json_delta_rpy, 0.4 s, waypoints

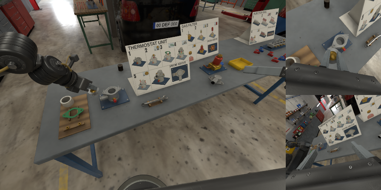R 390 -404 1210, 77 52 -38, 39 -85 -36, 110. L 560 187 1041, 46 -31 -83, -55 -83 0, 21. Base. Head -7 48. Camera 129 -10 1431, 66 -8 -74, -12 -99 0

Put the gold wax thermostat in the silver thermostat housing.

{"right": {"position": {"x": -0.3, "y": -0.1, "z": 0.4}}, "left": {"position": {"x": -8.9, "y": -36.0, "z": 4.8}, "rotation": {"roll": 0.0, "pitch": 0.0, "yaw": -0.1}, "grip": 0.15}, "head": {"pan": -0.1, "tilt": -0.2}}
